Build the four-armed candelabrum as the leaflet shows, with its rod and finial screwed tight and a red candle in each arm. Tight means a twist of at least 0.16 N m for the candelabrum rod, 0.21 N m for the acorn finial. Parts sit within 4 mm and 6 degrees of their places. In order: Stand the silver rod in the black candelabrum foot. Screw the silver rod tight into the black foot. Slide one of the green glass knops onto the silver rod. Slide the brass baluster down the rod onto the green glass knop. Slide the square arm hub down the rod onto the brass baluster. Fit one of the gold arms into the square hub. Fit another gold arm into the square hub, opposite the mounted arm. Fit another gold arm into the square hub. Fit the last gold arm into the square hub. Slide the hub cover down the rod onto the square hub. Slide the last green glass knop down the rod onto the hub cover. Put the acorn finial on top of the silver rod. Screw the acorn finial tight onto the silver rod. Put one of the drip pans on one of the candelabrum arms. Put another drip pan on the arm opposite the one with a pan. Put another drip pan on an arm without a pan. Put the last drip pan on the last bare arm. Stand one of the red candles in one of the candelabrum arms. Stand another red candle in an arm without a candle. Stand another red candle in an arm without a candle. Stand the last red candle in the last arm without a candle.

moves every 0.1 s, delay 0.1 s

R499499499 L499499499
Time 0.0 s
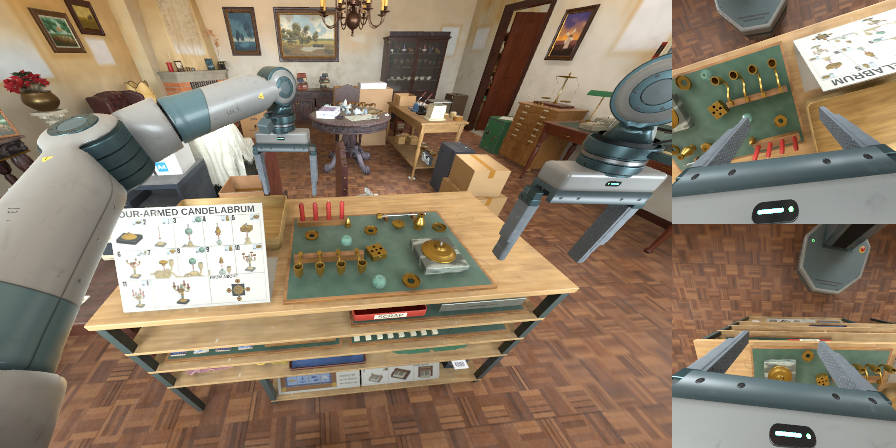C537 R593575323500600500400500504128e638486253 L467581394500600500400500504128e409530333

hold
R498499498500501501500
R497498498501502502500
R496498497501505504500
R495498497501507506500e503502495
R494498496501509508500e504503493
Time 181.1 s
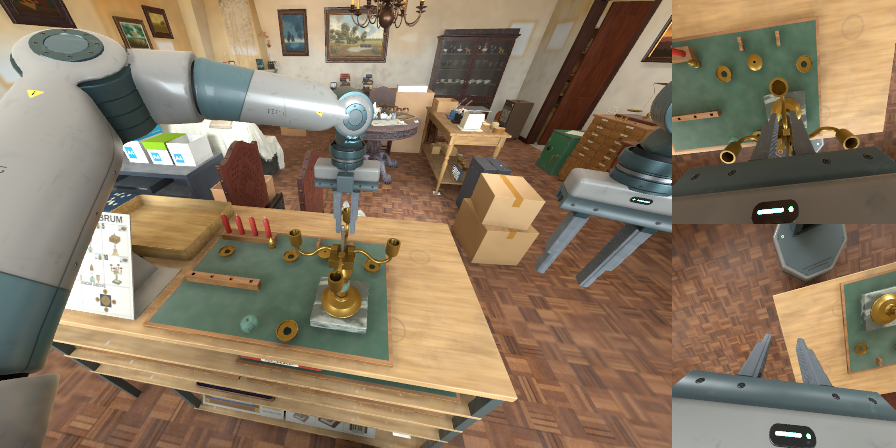C537 R598576314500600500415500552047e658523256 L506587360500600503599500487022e425508329

L506519562500497500540
L501524559501497499540
L496530551501497499536
L488538539501497500500
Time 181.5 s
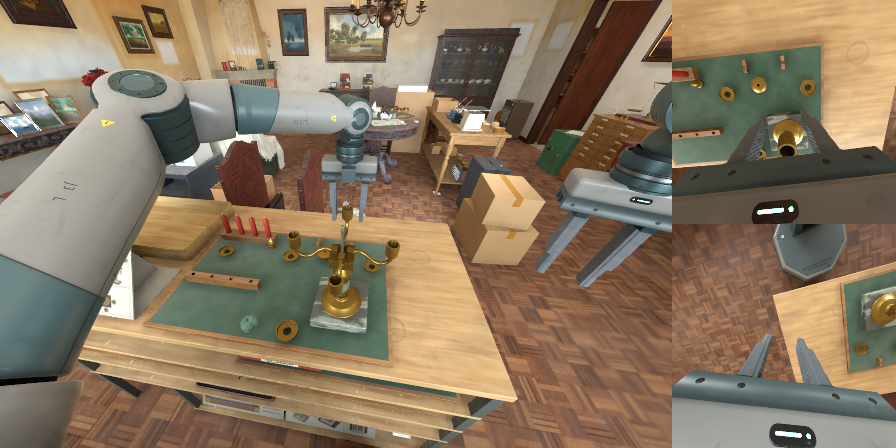C537 R598577314500600500415500552047e658523256 L508594380500600501600500490073e434517334

L481544529501497500500e502529509
L474551519501497500500
L469556513501497500500
L467559509500497500500
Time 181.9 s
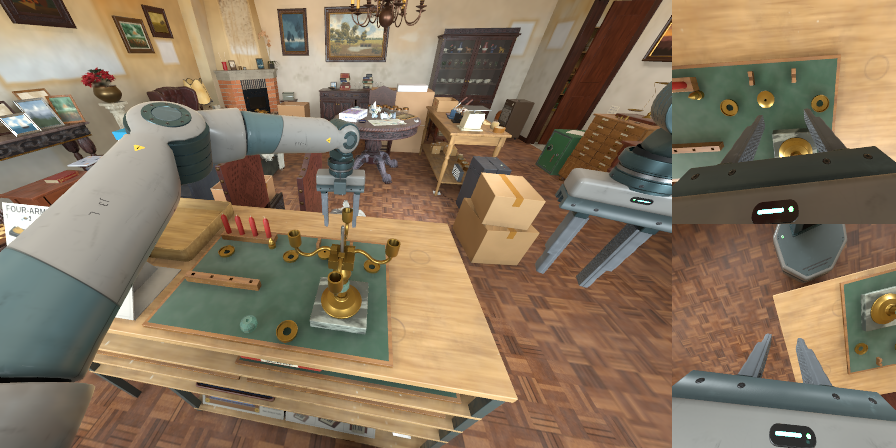C537 R597577313500600500415500552047e658523256 L502609390500600501600500494074e436527337

L467560508500497500500
L471557507
L478551505500498500500
L486534502
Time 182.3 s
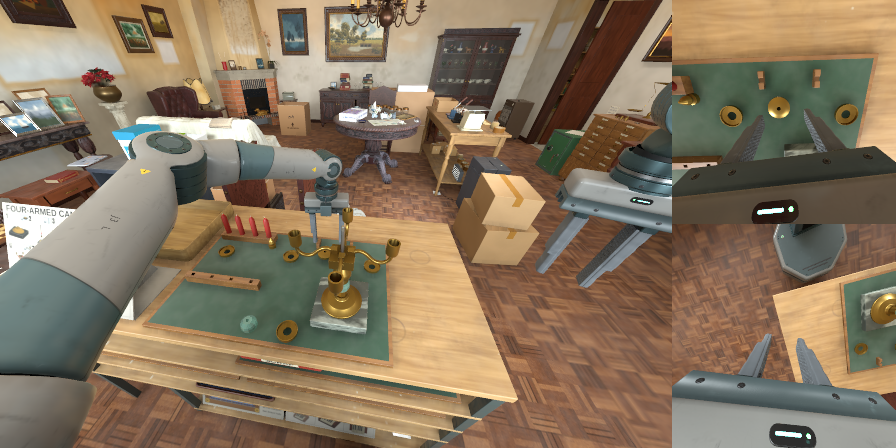C537 R598577314500600500415500552047e658523256 L492629392500600500600500497074e429538339

L493518500
hold
hold
hold
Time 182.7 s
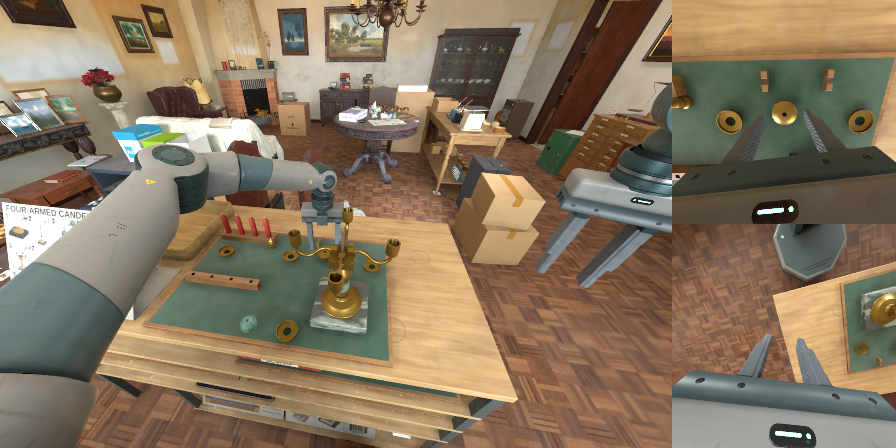C537 R598577313500600500415500552047e658523256 L490636393500600500600500497074e428543339

hold
L499510500
L500520500
L500525499
L500521499
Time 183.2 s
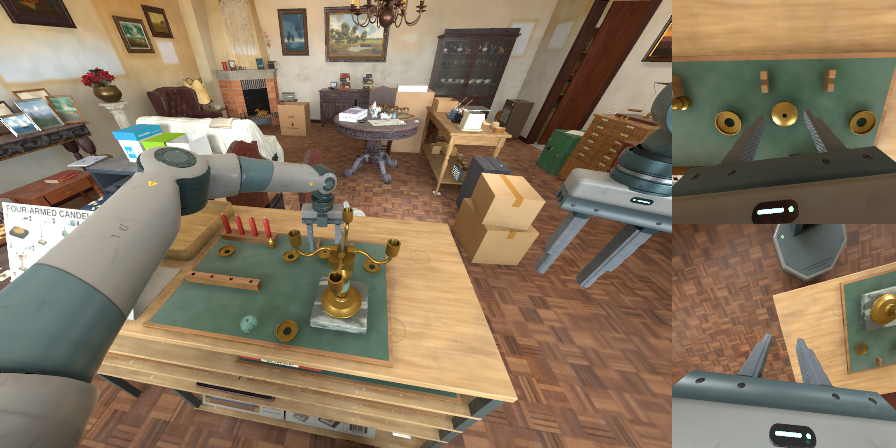C537 R598577314500600500415500552047e658523256 L490638393500600500600500498074e428545340

L500512499
hold
hold
L499500499500500499460
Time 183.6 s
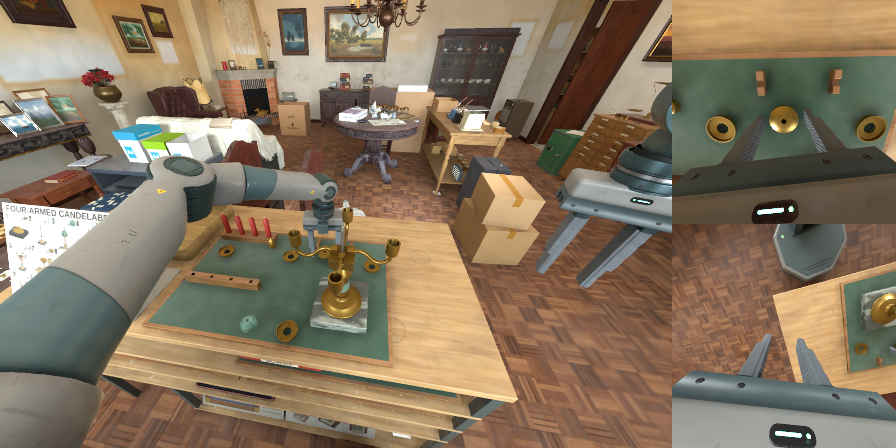C537 R598577313500600500415500552047e658523256 L490644393500600500600500497074e429549340

L499500499500500499460
L498499499500500500460
L498499499500500500490
L499499499500500500490
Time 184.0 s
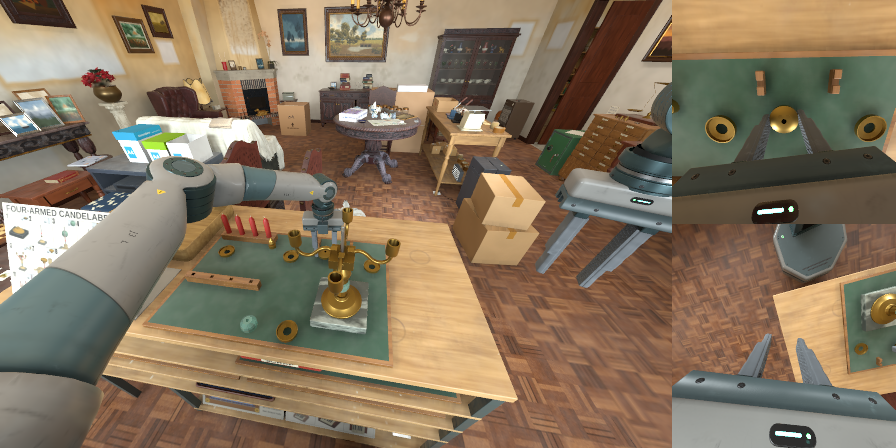C537 R598577314500600500415500552047e658523256 L490644393500600500600500497050e429549340

L499499499501500500490
hold
hold
hold
hold
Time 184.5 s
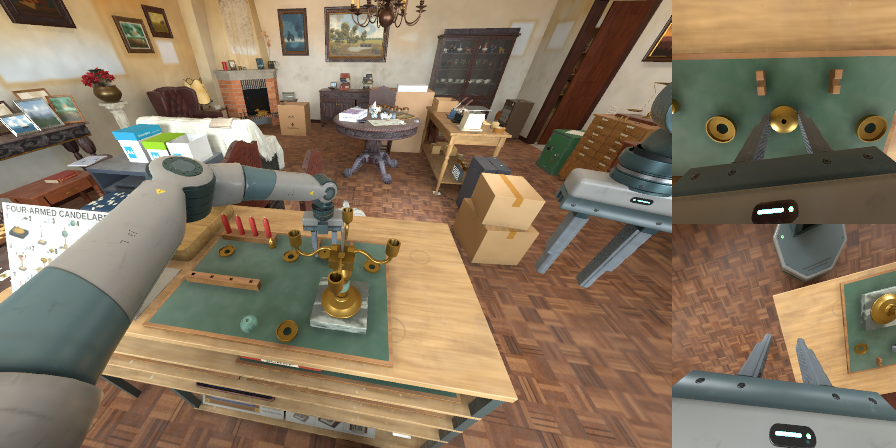C537 R598577314500600500415500552047e658523256 L490644393500600501600500497050e428549340

hold
L498484496500501500500
L497468493500503500500
L495450486500507500500e488467495
L492441478500511500500
L490437473500513500500
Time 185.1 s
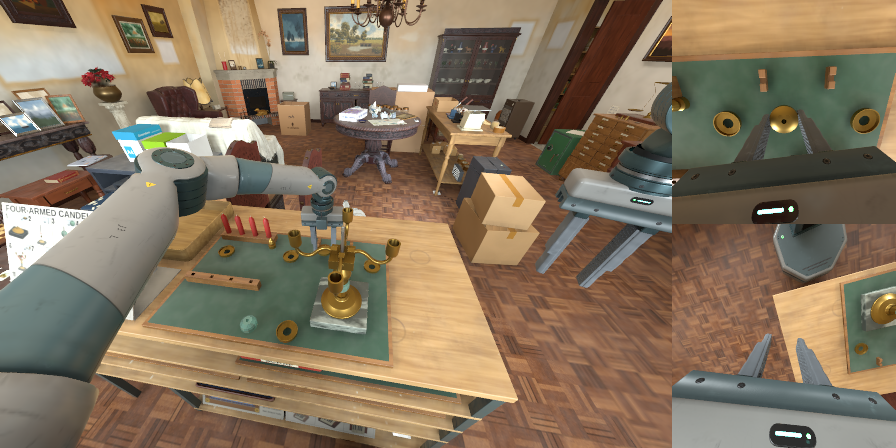C537 R598577313500600500415500552047e658523255 L490636391500600501600500494050e426543339

L489436471499514500500
L489436471499515500500
L489436470499515500500
L490436470499515500500
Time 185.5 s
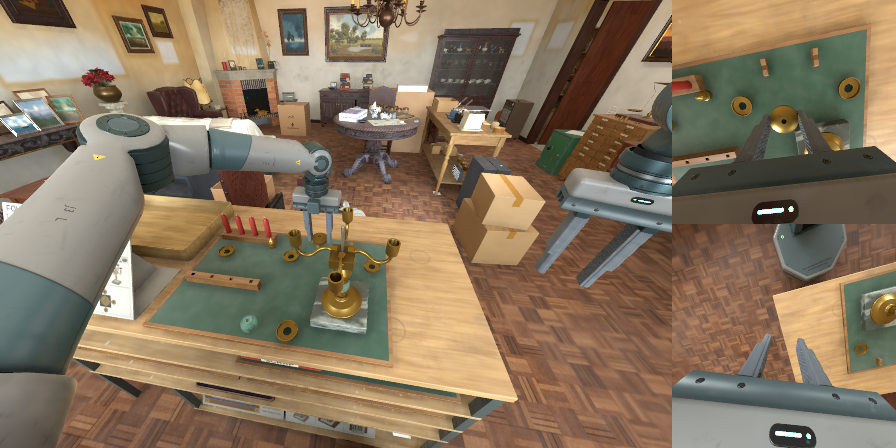C537 R598576314500600500415500552047e658523256 L486616383500600501598500479050e417529335

L489436470499515500500
L490436470499515500500e485466483
L490437470499515500500
L495440469500514500500
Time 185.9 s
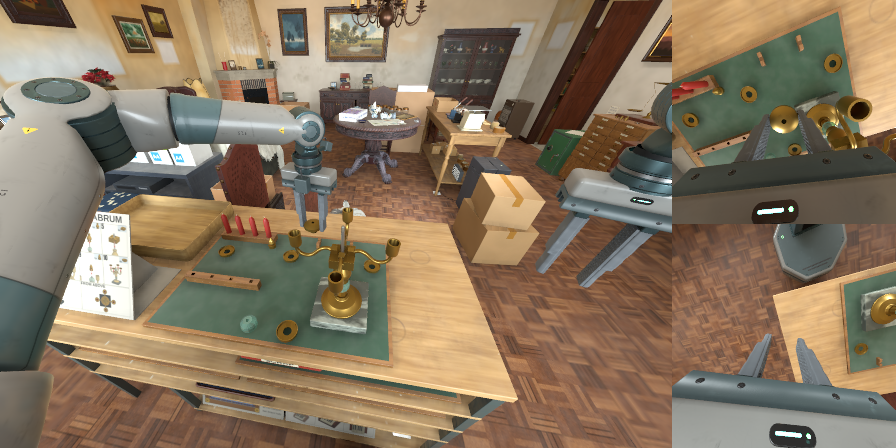C537 R598576314500600500415500552047e658523256 L483595374500600501593500463050e410518329

L501445468500515500500
L512452465500515500500
L521459463499515500500
L532466460499515500500
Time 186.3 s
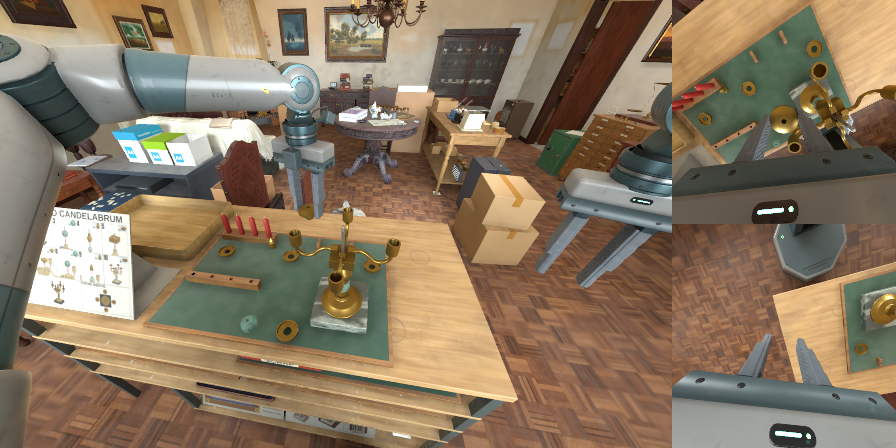C537 R598577314500600500415500552047e658523256 L484577364501600502585500447050e407508324

L540472459499515500500
L543477459500514500500e532482499
L540483462500513500500e532484499
L529494472500509500500
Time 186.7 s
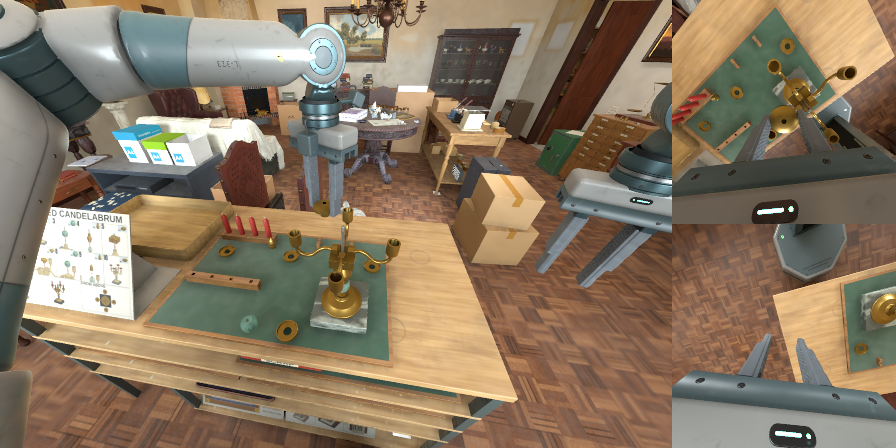C537 R598577314500600500415500552047e658523256 L494568352500600501576500435050e414501323

L516505483
L506508492
L501505498500501499500
hold
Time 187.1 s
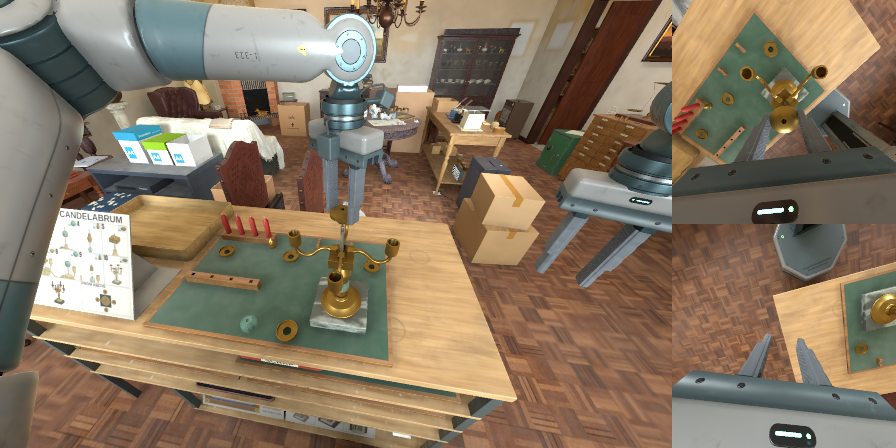C537 R597577314500600500415500552047e658523256 L503567344500600501569501428050e420499323

hold
L499499498
hold
L498501498
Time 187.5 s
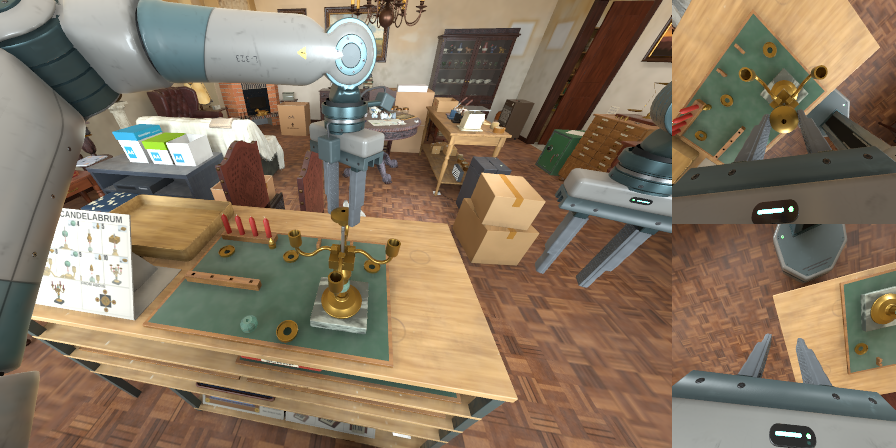C537 R598577314500600500415500552047e658523256 L504567344501600501569500428050e420499323

L499504499499500500500
L499507499499500501500
L499509499
L499508498
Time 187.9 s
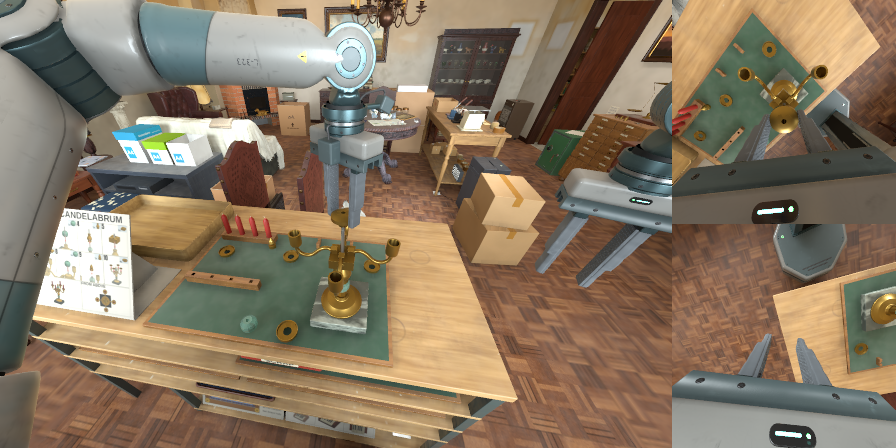C537 R598577314500600500415500552047e658523256 L504569344500600500569500428050e420500323

hold
hold
hold
hold
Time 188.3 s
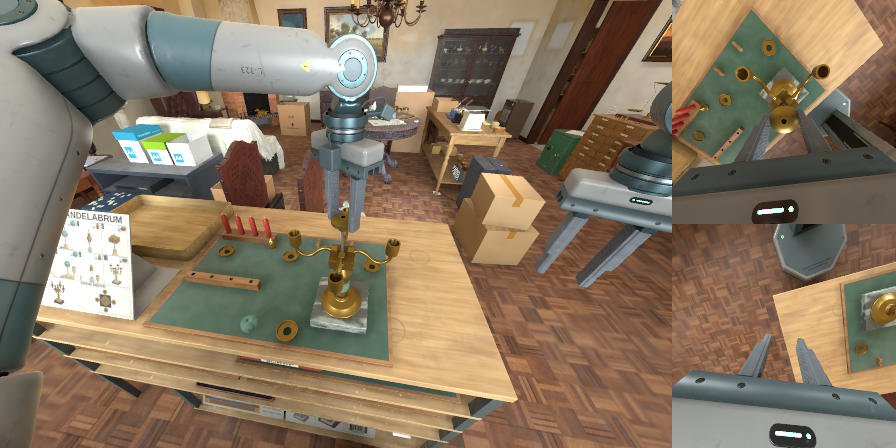C537 R598577314500600500415500552047e658523256 L504571343500600500569500428050e421501324

L499510499
L499521499
L499530499
L499535499500500499460
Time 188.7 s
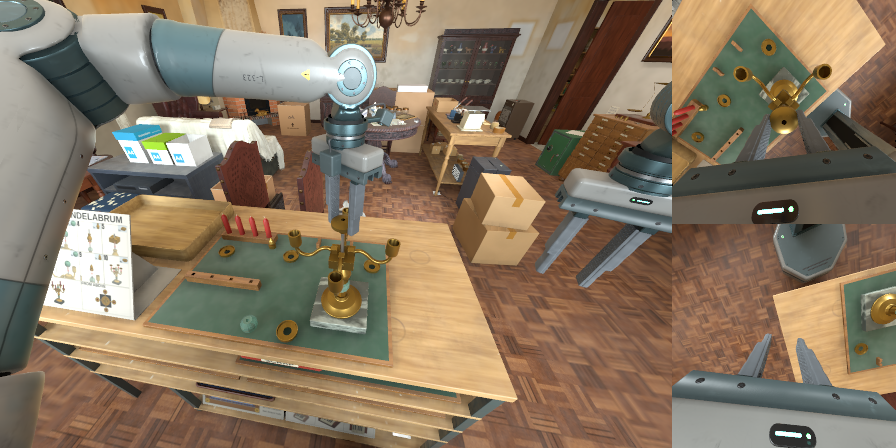C537 R598577314500600500415500552047e658523256 L504573344500600501569501428048e421502325

L499541499499500500490
L499533499500500499490
L498525498500500500490
L499518498e501508504
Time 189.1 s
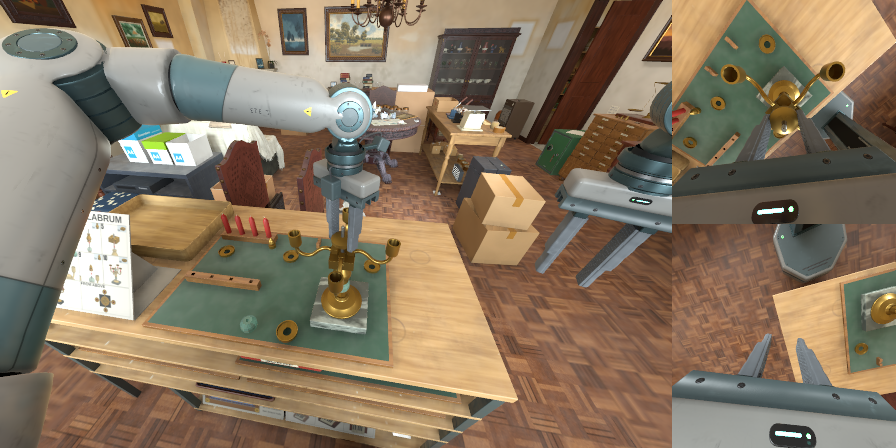C537 R598577314500600500415500552047e658523256 L504586343500600500569500428047e421508327

L499510498
hold
hold
hold
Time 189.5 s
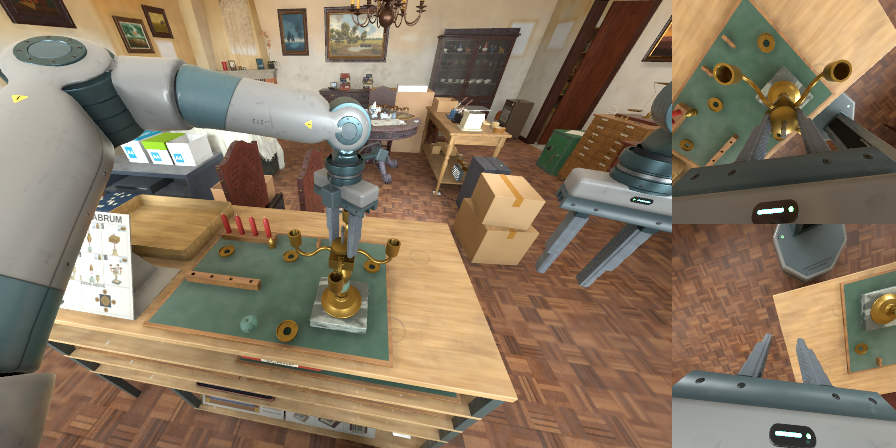C537 R598576314500600500415500552047e658523256 L504589344500600500569500428047e421509328

hold
hold
L499501499500500500515
hold
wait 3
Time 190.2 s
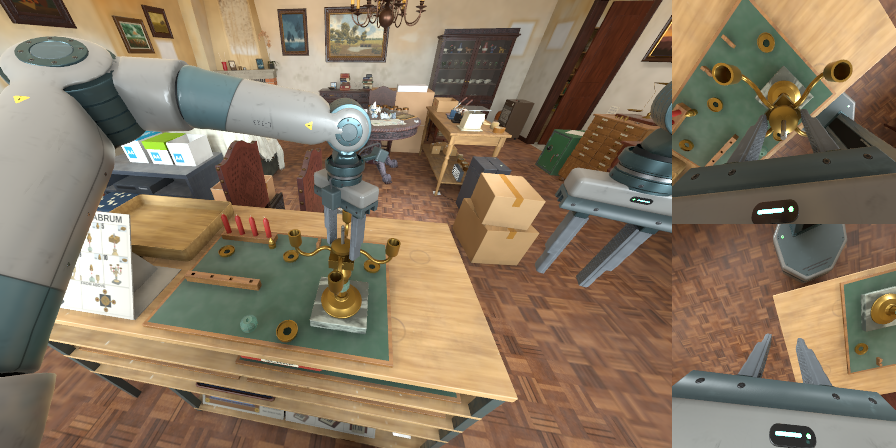C537 R598576314500600500415500552047e658523256 L504590344500600500569500428062e421509329

hold
L498488498
L498476498
L499460499
L497452498
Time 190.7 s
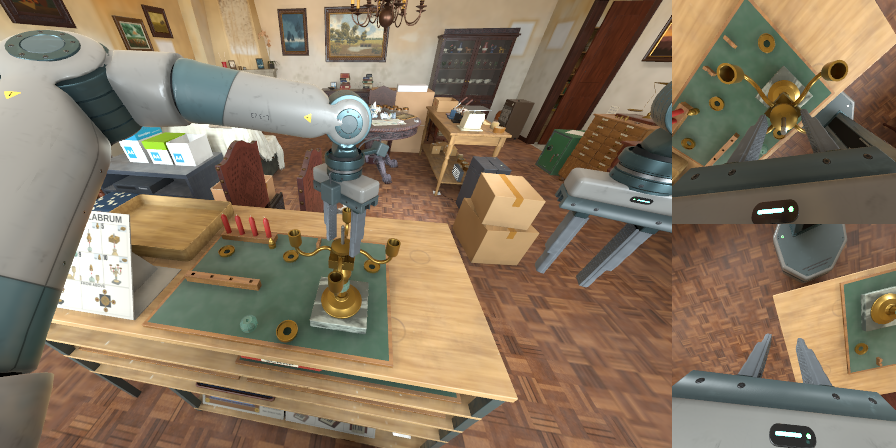C537 R598576314500600500415500552047e658523256 L504586343500600500569500428062e421508328

L489460492
L478479484
L465503476
L455522469e456506490
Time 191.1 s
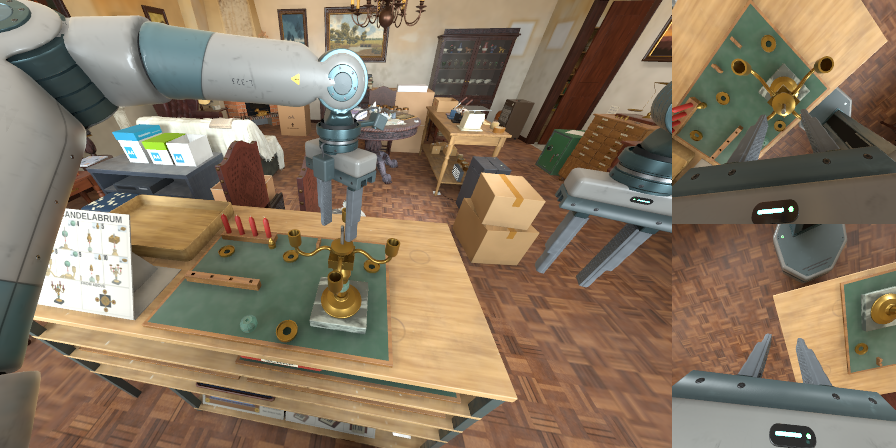C537 R597577314500600500415500552047e658523256 L500574341500600500569501428062e417502324

L448532466e450512489
L447536464500500500506e449515488
L447537463e449518487
L447538463499500500496e450521486
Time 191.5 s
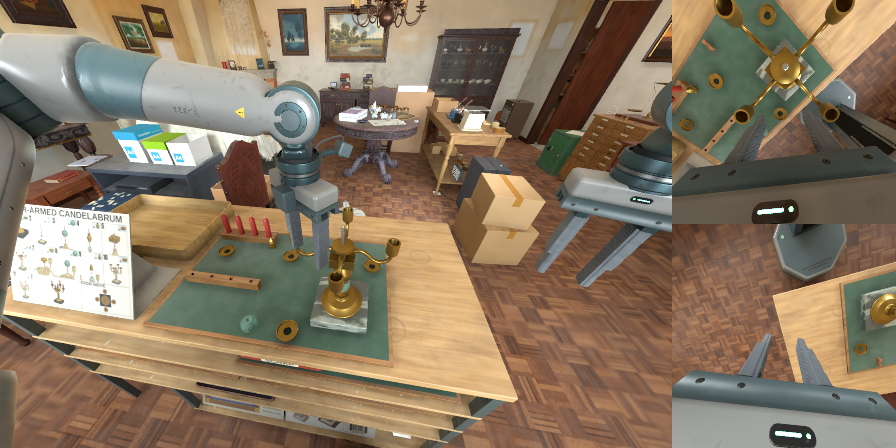C537 R598576314500600500415500552047e658523256 L484584330500600501569501428068e402505320

L448539466e451524485
L449540471e453527485
L451543480
L454546490
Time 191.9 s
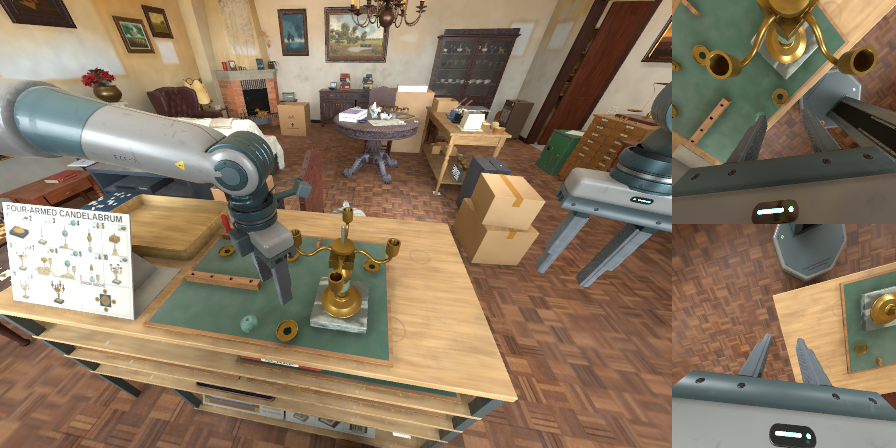C537 R598576314500600500415500552047e658523256 L467598320500600500569500428064e385512315

L457550501
L459553511
L460556518e469540488
L461557521
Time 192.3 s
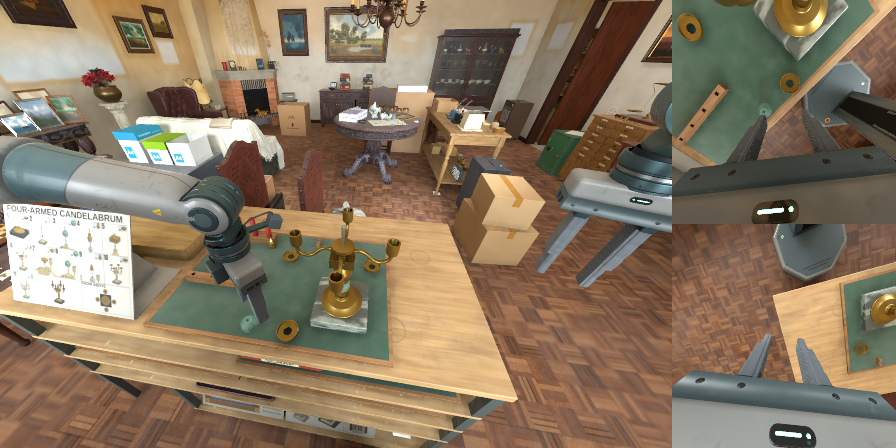C537 R598577314500600500415500552047e658523256 L453615321500600500569499428064e372526311

L467555519
L474550515
L484535509
hold
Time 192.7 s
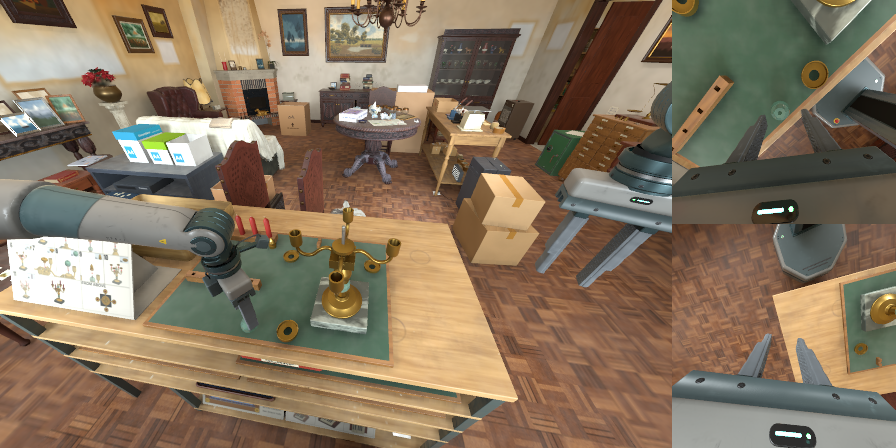C537 R598576314500600500415500552047e659523256 L443633327500600499569499428064e365538308

hold
hold
hold
hold
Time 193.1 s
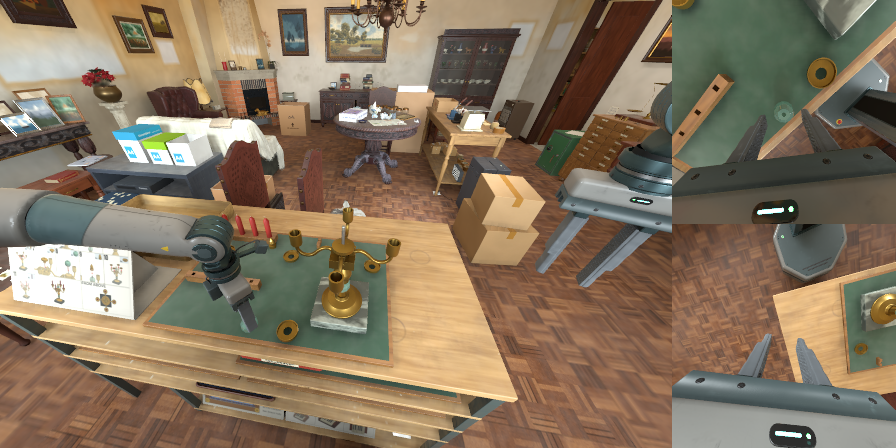C537 R598576314500600500415500552047e658523256 L442636328500600500569500428064e363541307

hold
hold
L501500500
hold
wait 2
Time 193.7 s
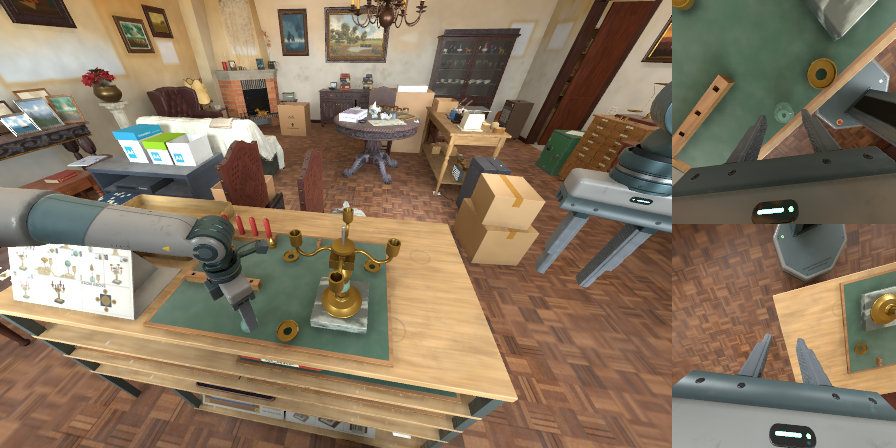C537 R598576314500600500415500552047e658523256 L442636328500600500569500428064e364541308

hold
L499512499
L500525499e505512507
L500531499
L500527500
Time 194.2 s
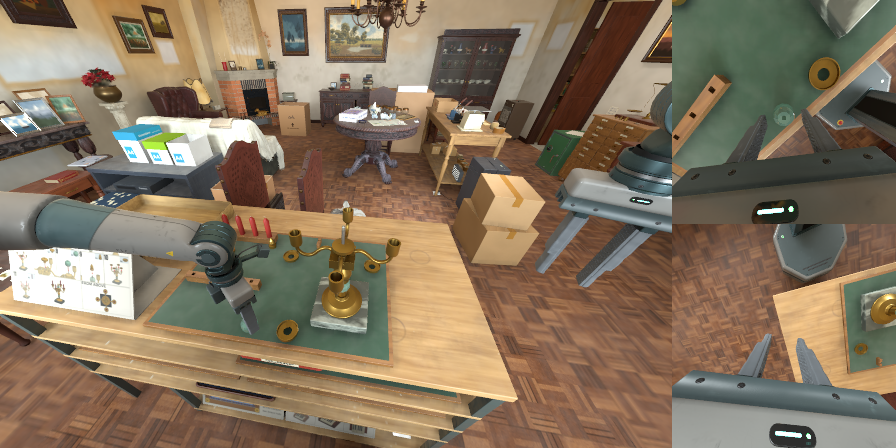C537 R598576314500600500415500552047e658523256 L442641328500600500569500428064e364543309

L499517499
hold
hold
L500500499501500500472
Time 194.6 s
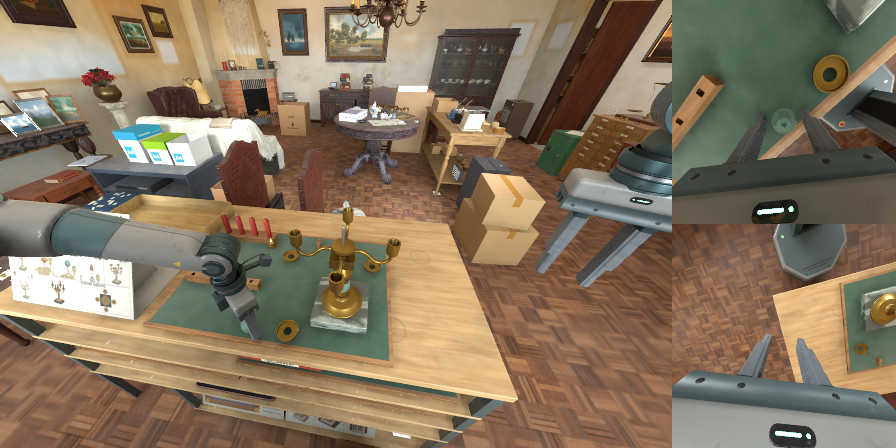C537 R598577314500600500415500552047e658523256 L442646328500600500569500428064e365547310

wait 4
L500499499500500500494
hold
hold
L503483498500501500500
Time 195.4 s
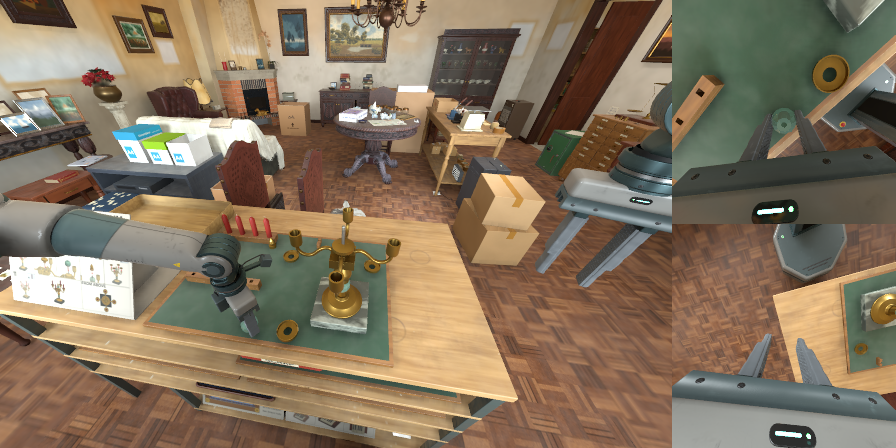C537 R598576314500600500415500552047e658523256 L442646328500600500569500428041e365547310

L508466497
L517448495500503500500e510469504
L525440492500504500500e517464508
L532436491500505500500e523459511
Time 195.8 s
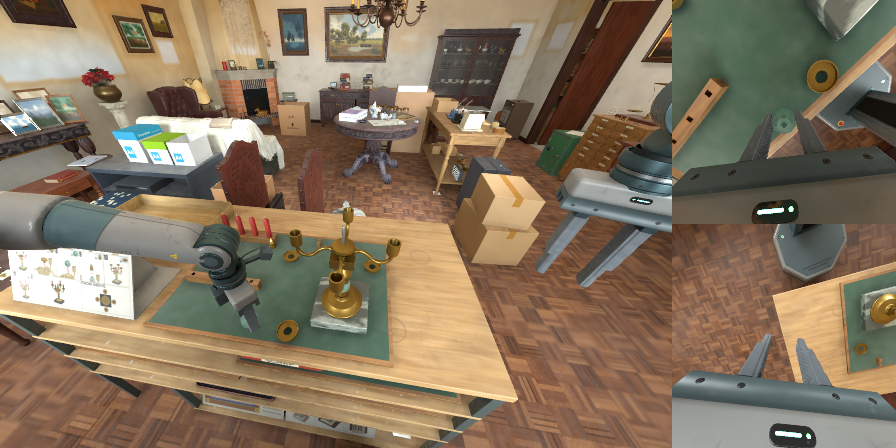C537 R598576314500600500415500552047e659523256 L444638327500600500568500427041e366542310

L534436490500505500500e524457510
L534436490499505500500e527457509
L534436489499505500500e527457507
L534435489499504500500e528458505
